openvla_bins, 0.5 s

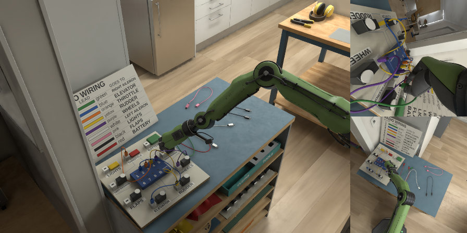R -46 122 1353, -44 28 86, -77 38 -51, 1, tips 14 36 125, 16 59 126, 7 44 65, -10 42 57. Base. Camera 1941, -4 -75 -66

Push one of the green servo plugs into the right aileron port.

129 132 132 130 132 130 0 128 128 128 128 128 128 128 128 128 128 128 128 128 128 128
